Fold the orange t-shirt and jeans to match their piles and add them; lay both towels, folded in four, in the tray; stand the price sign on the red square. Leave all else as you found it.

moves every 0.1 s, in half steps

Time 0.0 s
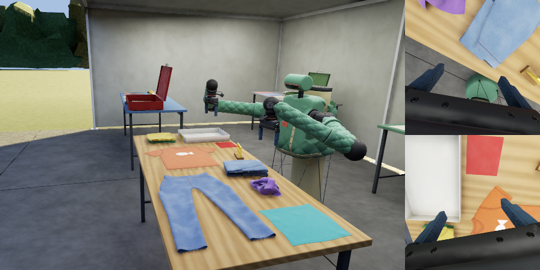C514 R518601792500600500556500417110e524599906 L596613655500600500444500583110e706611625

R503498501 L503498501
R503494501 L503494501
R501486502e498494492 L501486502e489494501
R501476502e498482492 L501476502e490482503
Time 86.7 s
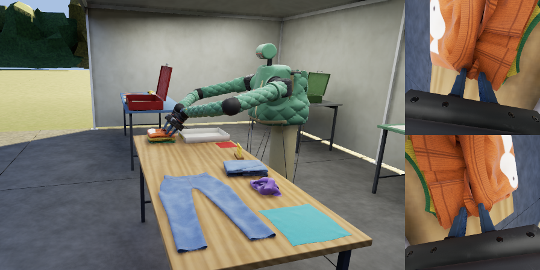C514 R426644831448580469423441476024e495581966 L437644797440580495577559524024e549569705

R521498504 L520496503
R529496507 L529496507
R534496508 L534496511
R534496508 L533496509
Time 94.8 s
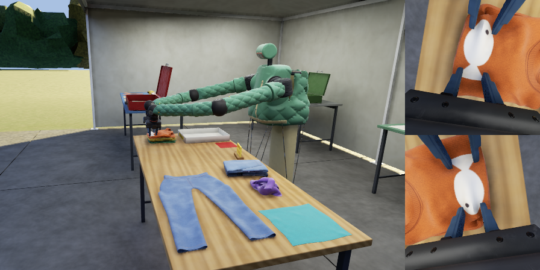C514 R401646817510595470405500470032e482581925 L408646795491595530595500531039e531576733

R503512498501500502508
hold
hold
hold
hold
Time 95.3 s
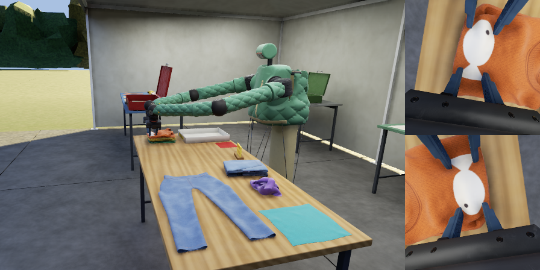C514 R401646817510595470405500470040e482581925 L408646795491595530595500530039e531576734

R504498500 L504500500
R505482502 L504486500
R506462503501500502500 L506466499498500501500e492484509
R509442504504500502500 L511444499
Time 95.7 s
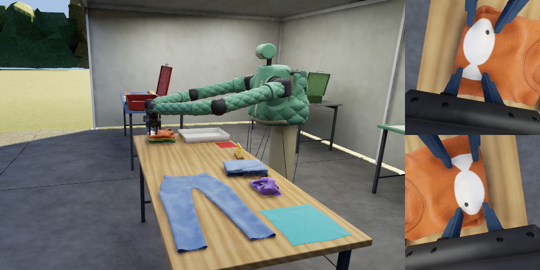C514 R401642817509595471405500470040e482579927 L408642794491595529595500531039e531574732

R513432507504500502500 L514432497496500500500
R514436508505500502500 L518436495495500498500
R513444511505500502500 L519444494495500498500
R515450510508500502500 L519448494492500498500
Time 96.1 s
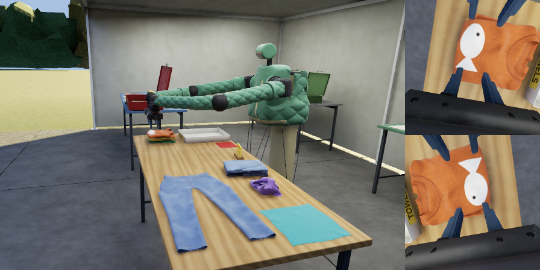C514 R404629820508597475405500470040e481572931 L412629793492597525595500531039e532566727

R519450512508500502500 L527450494491500496500e494474506
R524450514508500502500 L531450494492500498500e498470497
R528450517508500502500 L536450491492500498500
R533452518510500501500 L541450491491500496500
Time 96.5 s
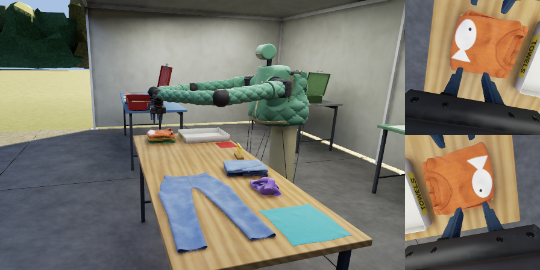C514 R409619823506598481405500470040e481567936 L418618792494598518595501531039e534558722

R535452522511500503500 L544452489493500495500
R538454522509500504500 L550456490494500497500
R537462521507500501500 L548464491494500497500
R534466520507500501500 L542468490494500497500
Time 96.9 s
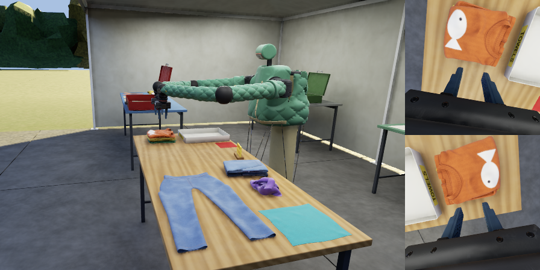C514 R416610828504599488405500470040e482561942 L428610790496599512595500531039e538552716

R528476514 L533476493495502498500e502486496
R519484510503500501500e498496492 L524484493
R510492506e497496486 L514490497499500498500e492504509
hold
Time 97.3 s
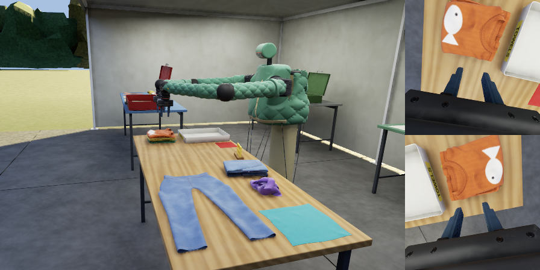C514 R419607830503599490405500470040e483558945 L432607789497599510595500530039e540548713

R504502500502500499500
hold
hold
hold
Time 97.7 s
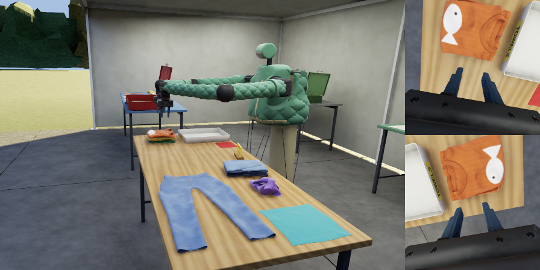C514 R419607830503599490405500470040e483558945 L432607789497599510595500530039e540549713

L504494500
R503496498
hold
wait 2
B500501500
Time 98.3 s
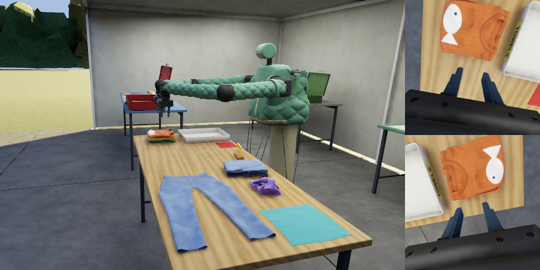C514 R419607830503599490405500470040e483558945 L432607789497599510595500530039e540549713

B500504500
B501508500
B501513500
B501518499
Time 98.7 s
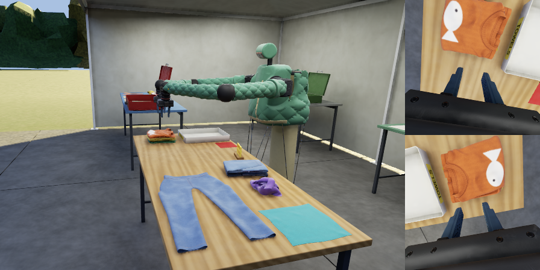C514 R420607827503599490405500470040e483558941 L433607786497599510595500530039e541549709

B501522499
B501526500
B502530500
B502534500
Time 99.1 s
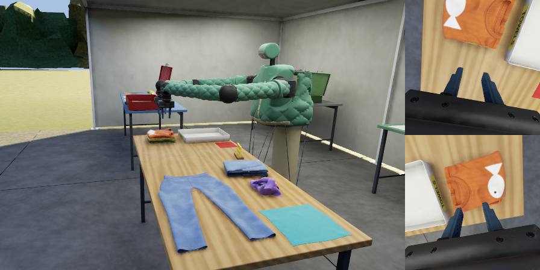C514 R423607816503599490405500470040e486558931 L436607776497599510595500530039e544549699

B502539500
B502543500
B503547500
B503549499
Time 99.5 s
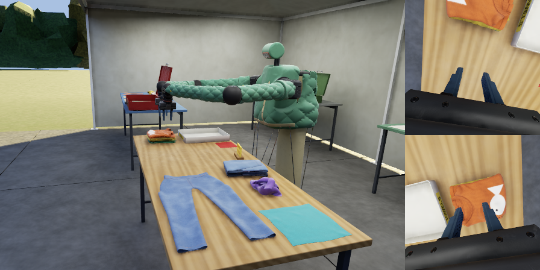C514 R428607798503599490405500470040e491558913 L440607757497599510595500530039e548549680

B503552499
B503556500
B503559500
B503560500
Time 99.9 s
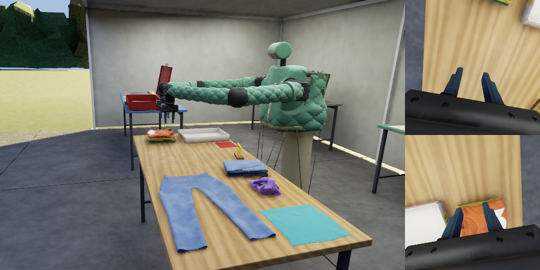C514 R434607775503599490404500470040e497558890 L446607735497599510595500530039e554549657

B504563500
B504563499
B504568499
B504569499
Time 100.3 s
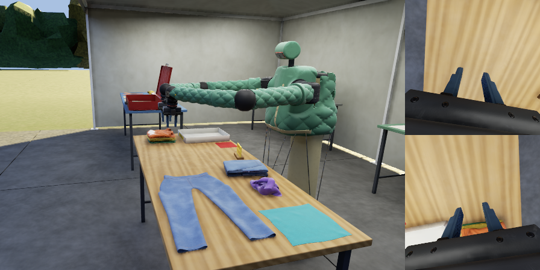C514 R440607748503599490404500471040e505558862 L453607708497599510595500530039e560549630

B504569500
B504570500
B504572499
B504571499
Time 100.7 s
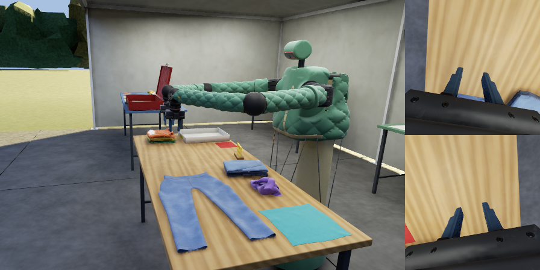C514 R447607722503599490404500471040e512558833 L460607681497599510596500530039e568549600

B504572500
B504570500
B504569500
B504568500
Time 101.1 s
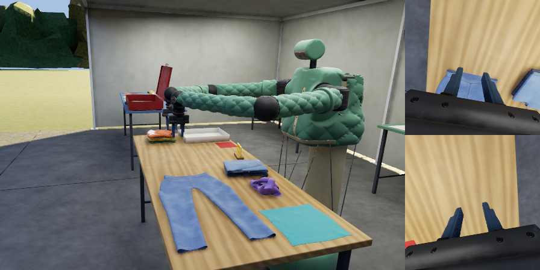C514 R456607688503599490404500471040e520558803 L468607647497599510596500530039e575549570

B504570499
B504567499
B503563500
B503563500
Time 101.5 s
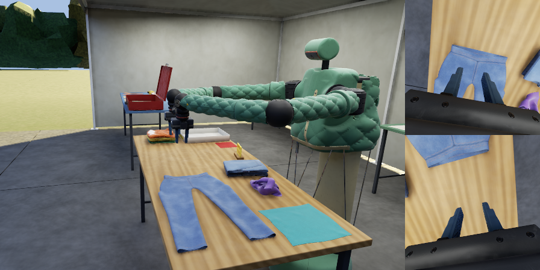C514 R463607660503599490404500471040e527558774 L475607619497599510596500529039e582549542

B504561499
B504557499
B503556500
B502552500
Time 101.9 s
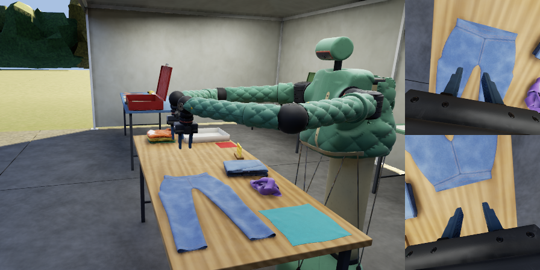C514 R469607635503599490404500471040e534558749 L481607594497599510596500529039e588549517

B503550499
B503546499
B502542500
B502538500
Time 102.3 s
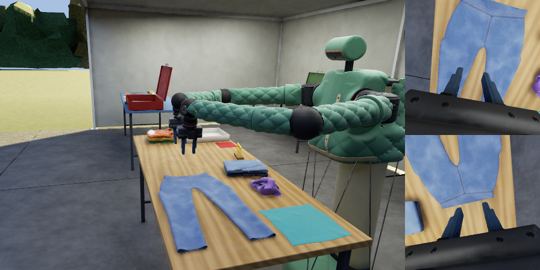C514 R474607616503599490404500471040e539558730 L486607575497599510596500529039e593549497

B502534500
B502530500
B502526500
B501522499
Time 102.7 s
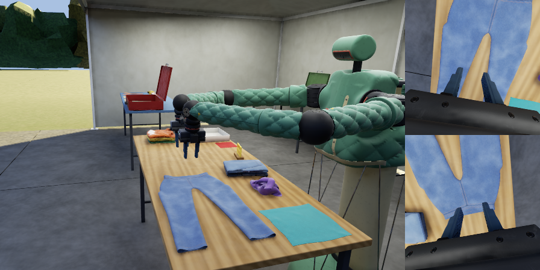C514 R477607602503599490404500471040e542558716 L489607561497599510596500529039e596549484

B501517499
B501513500
B500508500
hold
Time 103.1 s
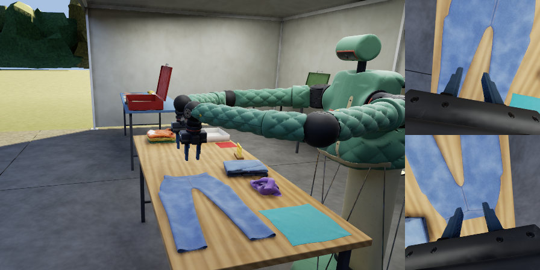C514 R479607597503599490404500471040e544558711 L491607556497599510596500529039e597549478

hold
hold
hold
hold
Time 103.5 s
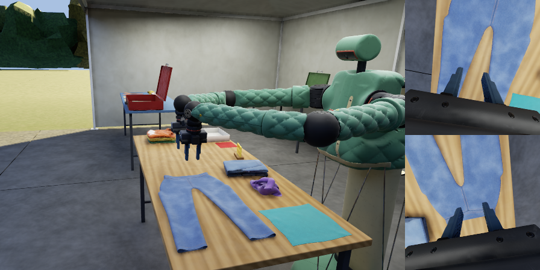C514 R478607597503599490404500471040e544558711 L491607556497599510596500529039e597549478

hold
R502496503 L506498474
R500498512 L506498446498500501503
R495502519503500501500 L505500419497500499500
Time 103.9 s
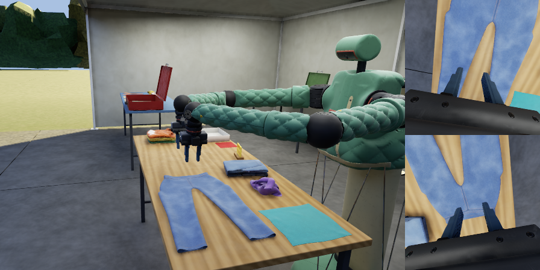C514 R478607598503599490404500471040e544558712 L491607550497599510596500529039e600549475

R492504523 L504504401e518510476
R490508524504500502500 L504510392497500499500e521508472
R489514522504500502503 L505514399e518512479
R488520523504498500500 L504520406497498499500e513518483
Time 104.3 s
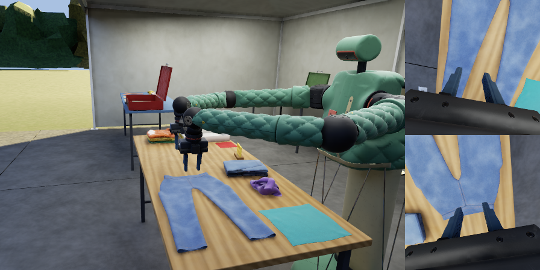C514 R476611603502600493404500471040e545559714 L492610529498600508596500529042e607550466

R485516522503498501500 L502518407496498500500
R488528520503500501500 L504528413495500498500
R484522521504500502500 L500524415
R486530520 L501530424497500499500e503522501
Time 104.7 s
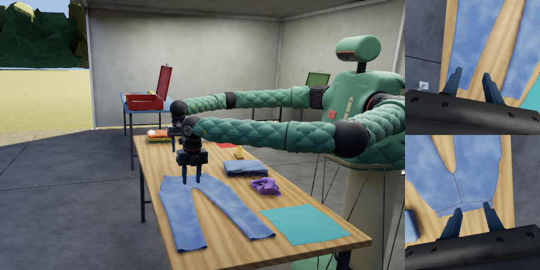C514 R472616608502600495404500470043e545561715 L492616509499600505596500529042e612552461

R484532521504500502500 L500532422496500500503e498518504
R485532518504500502500 L498534432496500500500e493520508
R485540518 L499540436e493530511
R480538518503500501500 L496538436497498499500e484528516
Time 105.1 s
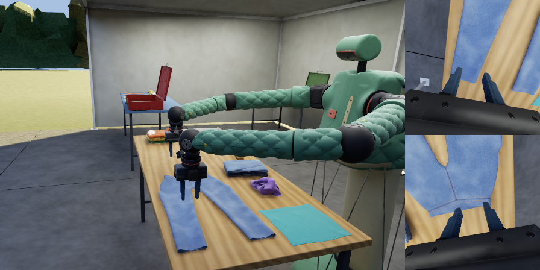C514 R468624612501600497405500470043e546563715 L491624494499600503596500529042e614555458

R483540519504500502503 L496540440496498500500e485528518
R485542518504498502500 L496542447496500500500e482532521
R480540518 L495542450496500500500e475528525
R482552517 L493554456e474536531
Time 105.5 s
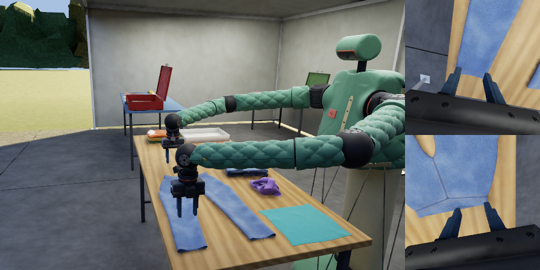C514 R463634616500600500405500469046e546567714 L489634481500600500595500530045e614559459

R479560516 L492558461e473544534
R479564512 L493564467500500500500e473546538
R483560510 L495562475e470544540
R486548508 L496548481
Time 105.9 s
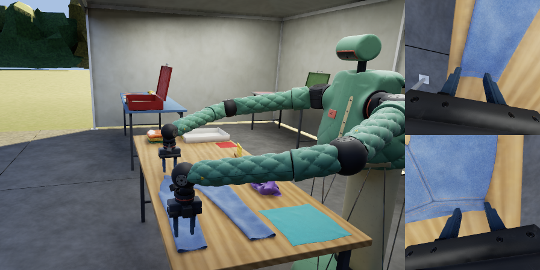C514 R459647619500600500405500470046e546573711 L487647474500600500595500530045e612566462

R491530505 L499532489
R498512501 L500510496
L503500501
hold
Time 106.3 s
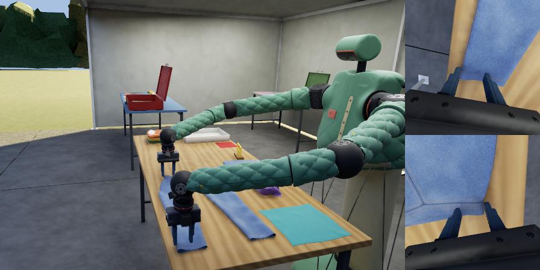C514 R457653619500600500405500470046e546575710 L487653472500600500595500530045e612568463

R501496502
hold
hold
R502498499 L502498499
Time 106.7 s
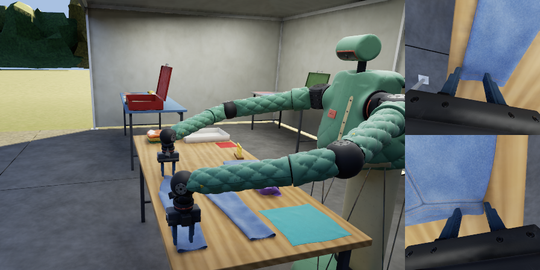C514 R457653620500600500405500470046e546575709 L487653472500600500595500530045e612568463

hold
L502496499
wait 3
R503500501 L503500501
R504502500 L504504500
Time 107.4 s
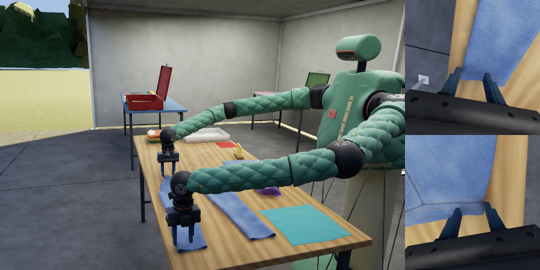C514 R457654620500600500405500470046e546575709 L487654472500600500595500530045e611569463

R504506500 L505508502
R505510502 L505510502
R505512502 L505510502
R505510502 L505510502
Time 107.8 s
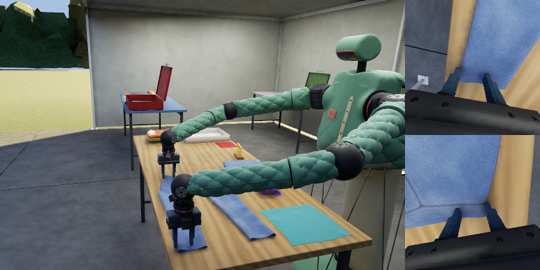C514 R458656620500600500405500470046e546576709 L487656472500600500595500530045e612570464

R505508502 L505508502
R505508502500500500497 L504506500
R504506500500500500496 L503504501
R504504500502500499509 L503504501
